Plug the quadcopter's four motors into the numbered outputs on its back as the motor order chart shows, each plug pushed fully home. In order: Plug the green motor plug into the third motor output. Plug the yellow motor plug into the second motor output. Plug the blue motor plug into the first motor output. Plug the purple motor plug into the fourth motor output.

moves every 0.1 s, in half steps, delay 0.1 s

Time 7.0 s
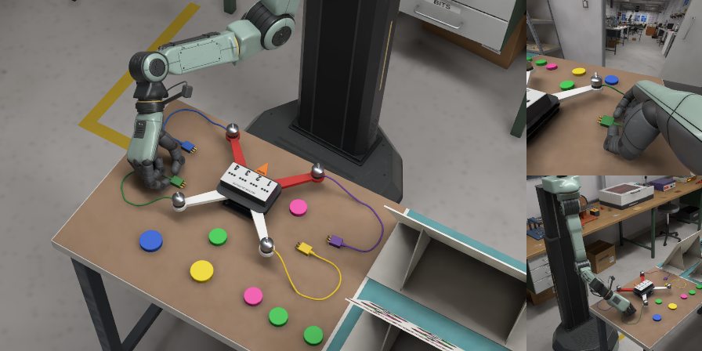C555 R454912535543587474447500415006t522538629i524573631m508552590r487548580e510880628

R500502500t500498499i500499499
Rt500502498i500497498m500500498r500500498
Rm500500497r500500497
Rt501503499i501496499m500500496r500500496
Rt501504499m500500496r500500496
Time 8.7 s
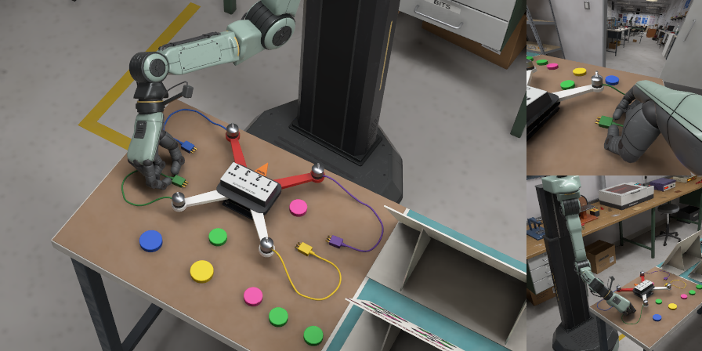C555 R454912535541587474449498414005t522538629i524570631m508554576r486551568e510880628

R513440502490476531500
R520436501489474534500
R527440503490472536500t501506497i501494497
R534444505488470538500t501507497
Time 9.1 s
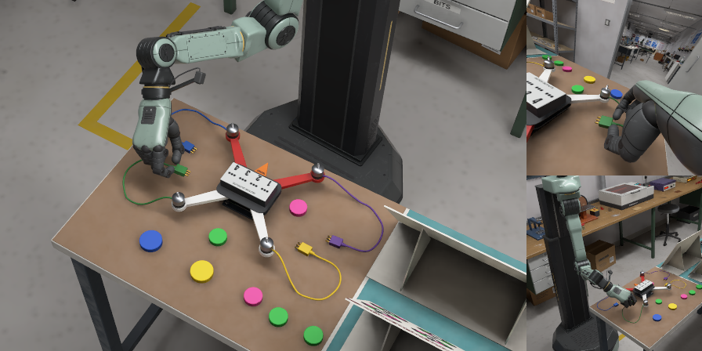C555 R456900535524593473466482408005t522538629i524570631m508554576r486552567e512881629

R536444504488472538500t501508496i501493496
R541448507488472538500t501509496i502492496
R545452507488470538500t501510496i502491495
R549458506488470538500i502490495
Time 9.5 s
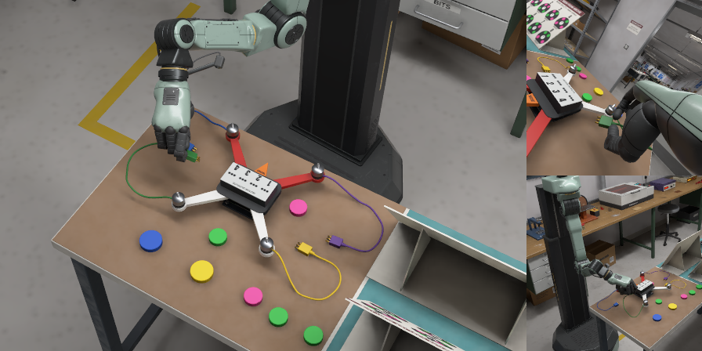C555 R463888536501595468495468405005t522538629i524570631m508554576r486552567e518883632

R553464504488472536500
R557472505488472536500
R561478504488470538500
R564488500488470538500
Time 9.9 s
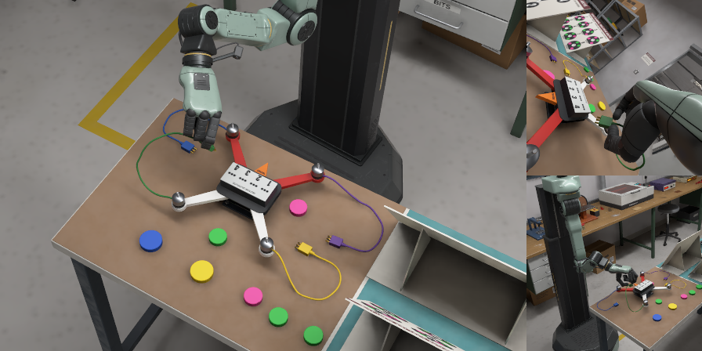C555 R474879536481589458526463411005t522538629i524570631m508554576r486552567e525885636

R565500498488472538500
R564510494488472538500
R562518490488472536500
R554524478488470536500
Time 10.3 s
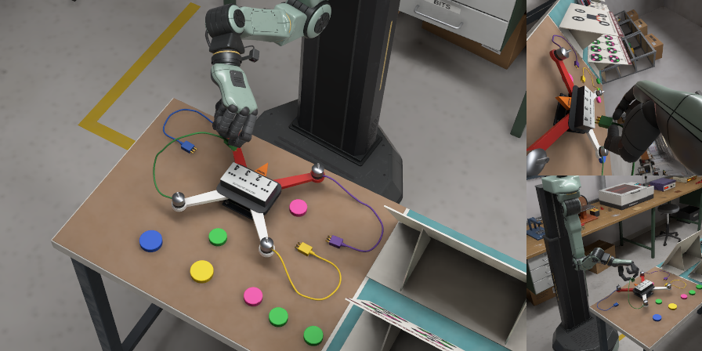C555 R487878535465576445555470422005t522538629i524570631m508554576r486552567e534886644

R542524468488470538500
R520522461490472536500
R500518460490476531500
R490512467491480527500
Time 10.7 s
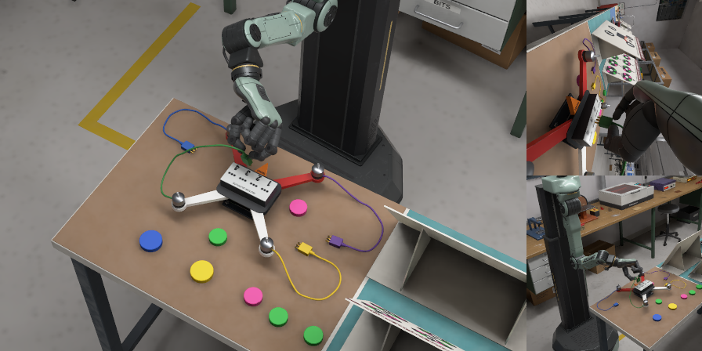C555 R496882528459560432578484439005t522538629i524570631m508554576r486552567e537886647

R491506480492484520500
R495502491495492510500t501509496i501492495
R497500499t501506497i501494497m500501499
Rt501505498i501495498
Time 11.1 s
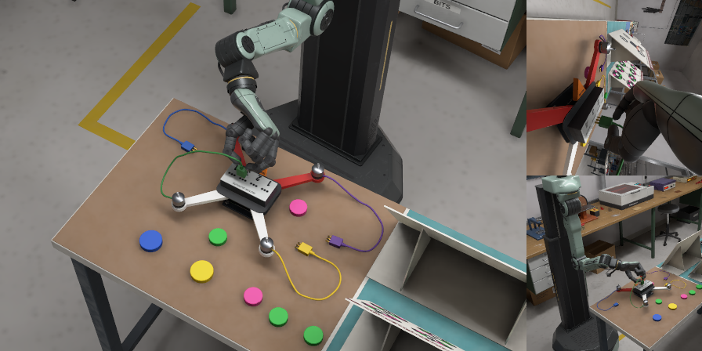C555 R494884522458550424586494449005t522538629i524570631m508554576r486552567e535886645

hold
Ri501495497
hold
hold
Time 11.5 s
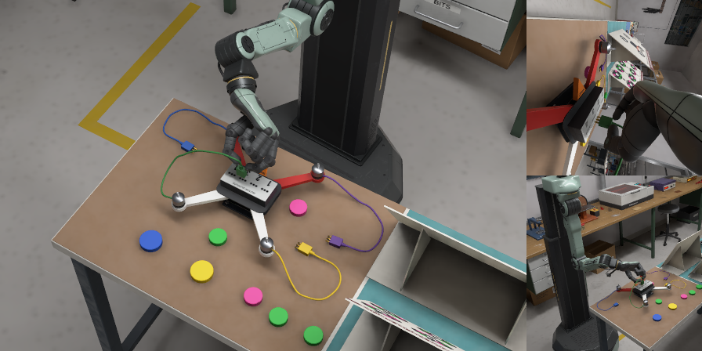C555 R494884522458550424586494449006t522538629i524570631m508555575r486552567e535886645

hold
hold
R502502499496500501500
R504504501494502502500
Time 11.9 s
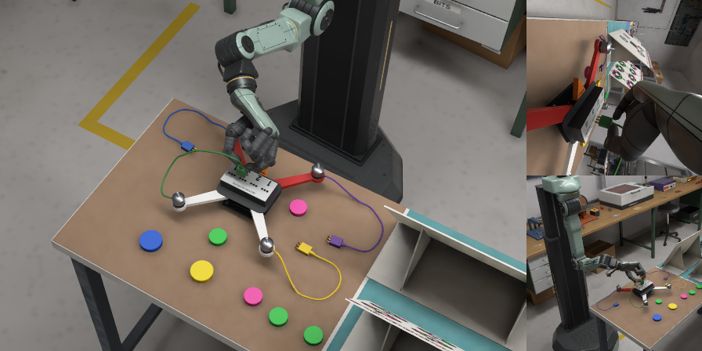C555 R494884522458550424586493449006t522538629i524570631m508555575r486552567e535886645

R504506501496502501500
R502506499
R500506500
R500508500
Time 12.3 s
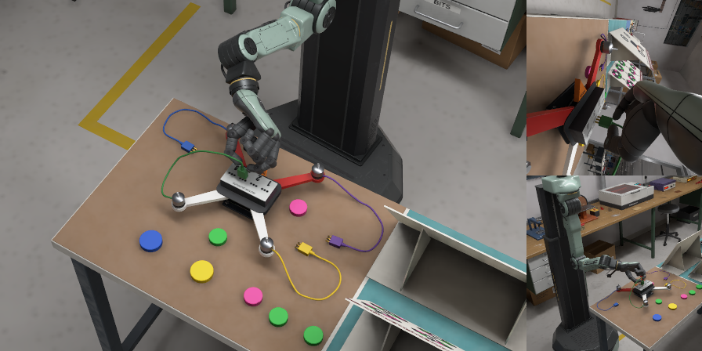C555 R495885522457547423585493448006t522537629i524570631m508555575r486552567e536886647

R500508500
R500508500
Rt501506497r500500501
Rt501507497i501493497
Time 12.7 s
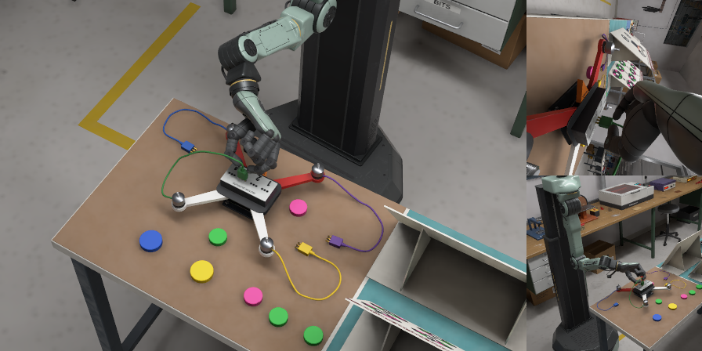C555 R495886522457547423585493448006t522538629i524570631m508555575r486552567e537886647

Ri501492496
Rt502509497i502491496
R498506501t502511495i502489494m500499501
R498510501499500498500t502515493i503486492
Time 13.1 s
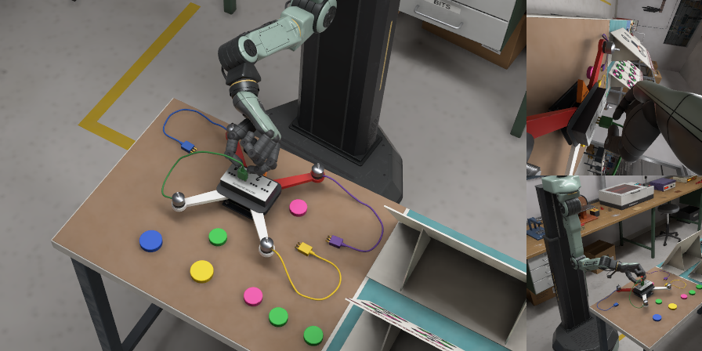C555 R495886522457547423585493448006t522538629i524570631m508555575r486552568e537886647

R497514499499500496500
R497518499501500496500t502516493i503485492
R497520499501500496500
R497524499
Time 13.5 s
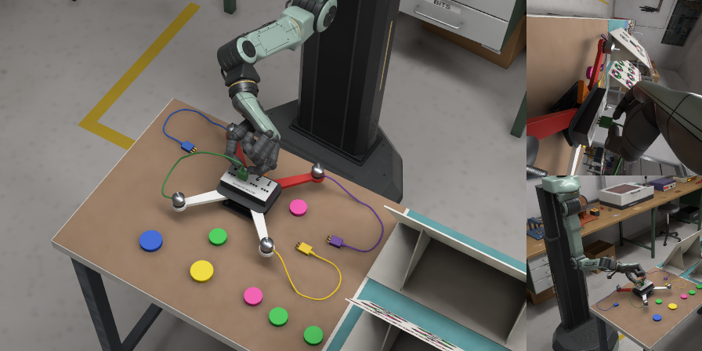C555 R495886522458547422585490448005t521538629i524571631m508554576r486552568e537886647

R497526499
R497524497
R497524497
R499526496
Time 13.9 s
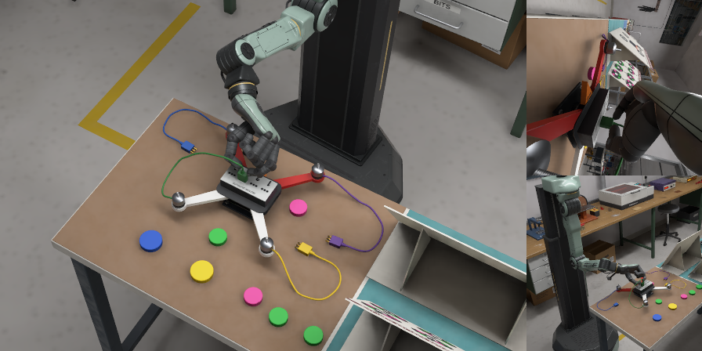C555 R495888522459547422585489448005t520539629i524571631m508554576r486552568e537886648

hold
hold
R499514496t505513494i503485492m500500499r500500499
R499506498502500499500t504509496i502489495
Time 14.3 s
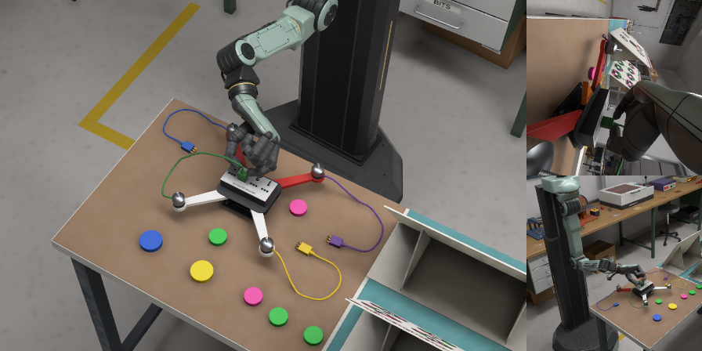C555 R495888522459547422585489448005t519539629i524572631m508554576r486552568e537886648

R499502498500500500500t501503499i501496499m500501500r501500500
R500500500t499500500i500501500m500500501r500500501
R500498500498500501500t500499500
Ri500502500
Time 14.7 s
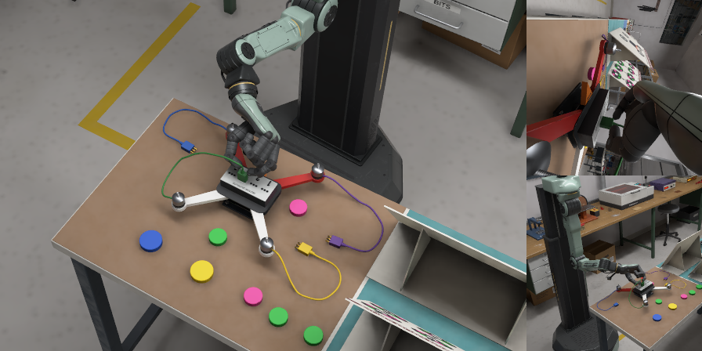C555 R495888522459547422585489448005t519538629i524572632m508554576r486552568e537886648

Rt500498500
Rt501499500i499503500m500499505r500498504
Rt502500500i499502499m500498508r500497508
Rt503501500i500501499m500498509r501497508
R501500502m500500507r500499506
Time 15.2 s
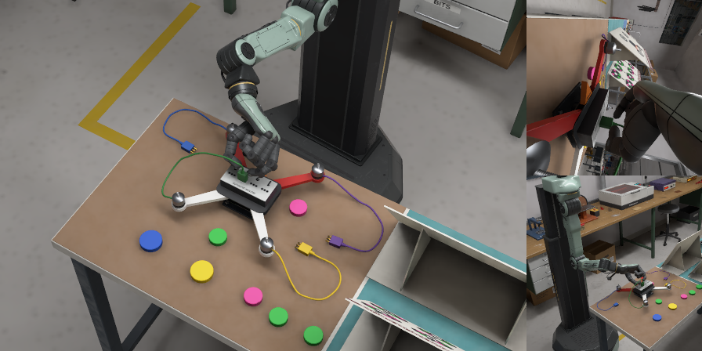C555 R495888522459547422585489448007t520537629i524575631m508552581r486550572e537886648

R506496511m500501505r500500504
R515492518
R527480522502508495500
R538470522504516488500t500498500i499502500m500500501r500500501
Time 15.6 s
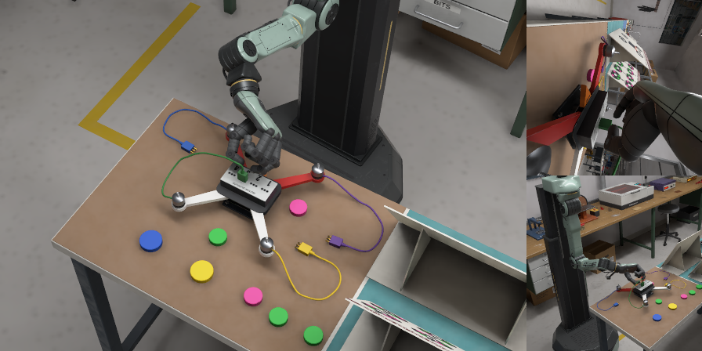C555 R496887524459547422585489448007t522538629i524575631m508552588r486549579e539886650

R541464508505522485500t500495500i499505500
R538464493507524483500
R534468477506526481500
R532476465506528481500
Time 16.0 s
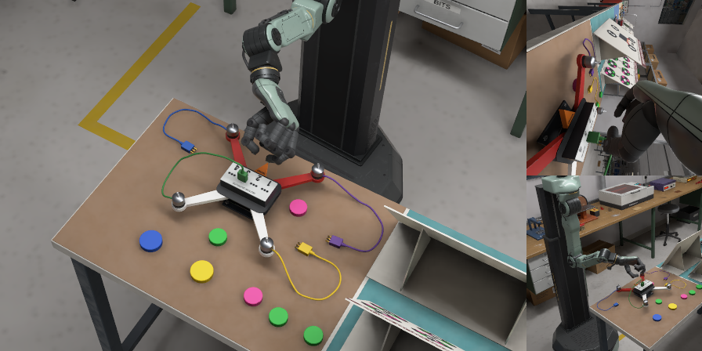C555 R505880527453555431574482435012t522534629i523579631m508552589r486549579e540886654

R531484461508528480500
R529490456507530478500
R529494451506532476500
R529498445506534476500
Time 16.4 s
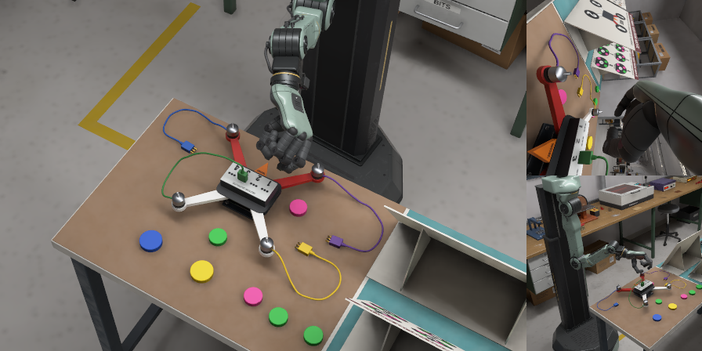C555 R511877518448566446554476419014t522533629i523580631m508552589r486549580e537886645

R528500441508536476500
R526508442509538473500
R526516444509538473500
R526524448508536474500
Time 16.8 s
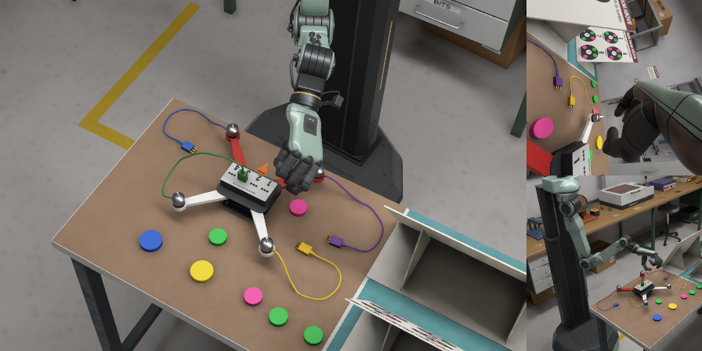C555 R517878506449579465524474407014t522533629i523580631m508552589r486549580e536884627

R523532453508536474500
R519540459508538474500
R515546465508538474500
R513552470509536473500
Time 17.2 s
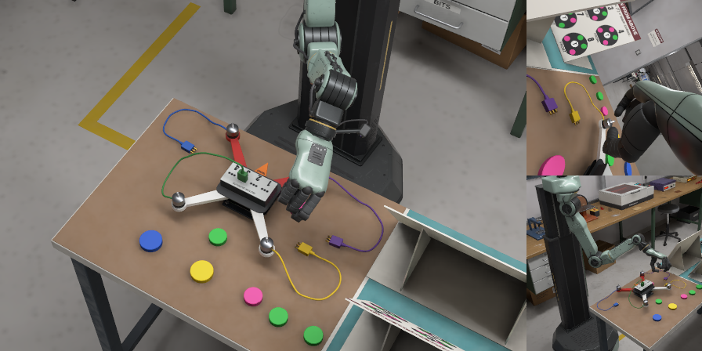C555 R522885496459590484491478403014t522533629i523580631m508552589r486549580e539879612

R512554474509536473500
R510552480508534476500
R505548485507532478500
R503538490506528481500
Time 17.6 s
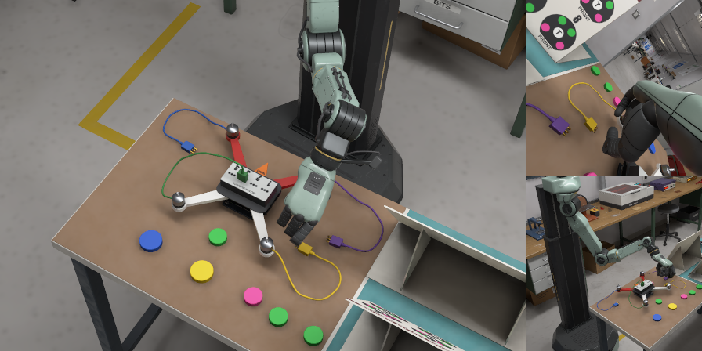C555 R525898491475597499461490408014t522533629i523580631m508552589r486549580e541875601

R502526493505522483500
R501516497503514490500
hold
hold
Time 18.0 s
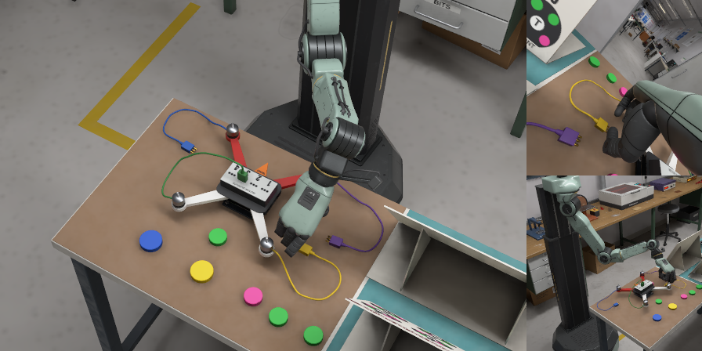C555 R526904490488599506445498417014t522533629i523580631m508552589r486549580e541872596

hold
hold
hold
R509510495
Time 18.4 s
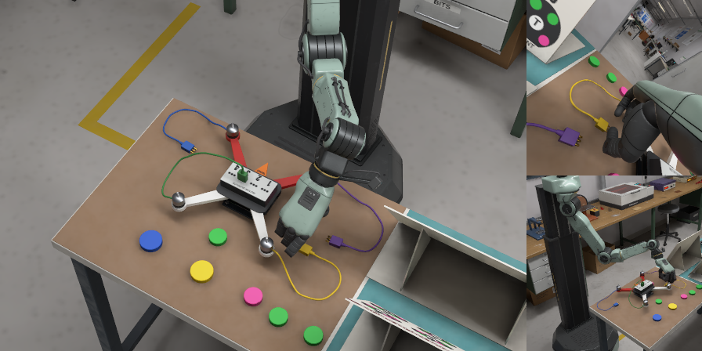C555 R526904490488599506445498417014t522533629i523580631m508552589r486549580e541872596

R519520489t500502500i500498500
R521524488501500502500t500505500i500495500
R518524491
R511520496501500502500i500495500
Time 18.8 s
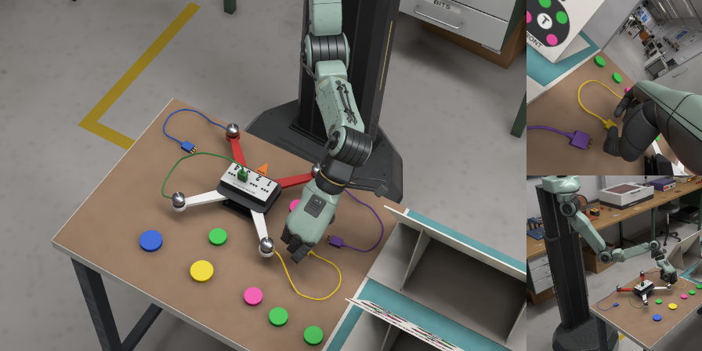C555 R530909488487599507445498417009t522536629i523577631m508552589r486549580e542871595

R506516498i501495500
R502508499t500501500i501495500
R500504500t500502500i500498500
Rt501501499i501497498m500500499r500500499
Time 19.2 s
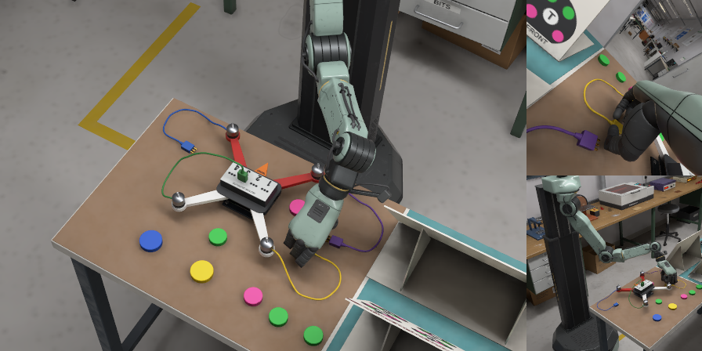C555 R531911487486599507445498417006t522537629i524572631m508552589r486549580e543871595

Rt501505497i501494496m500500496r500500496
R500504500t502508496i502491495
Rt501508496m500500496r500500496
Rt501510497i501490496m500500496r500500497
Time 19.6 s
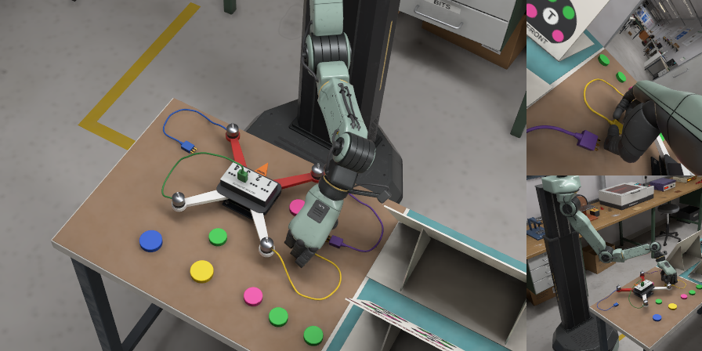C555 R531912487486599507445498417006t522537628i524572631m508552586r486549576e543871595

Rm500500496r500500497
Rt501510496m500500496r500501497
hold
Ri502490495m500500496r500501497
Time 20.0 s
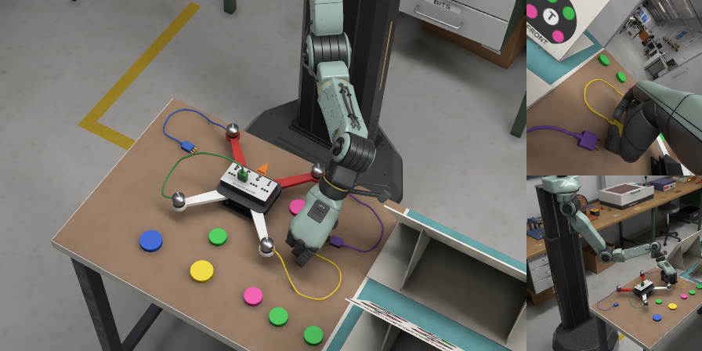C555 R531911487486599507445498417006t522537629i524572631m508553581r486549572e543871595

hold
Rm500501497r500501497
hold
hold
R499492503491506499500m500501499r500501499
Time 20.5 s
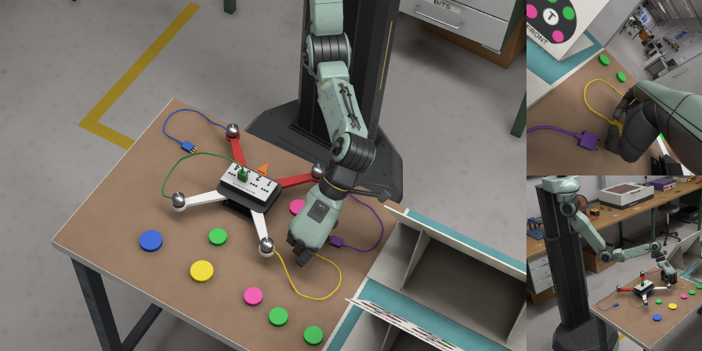C555 R531911487486599507445498417006t522537629i524572631m508553577r486551569e543871595

R498476505482512496500
R497456510475518494500
R497444516469522492500
R493440522465524491500
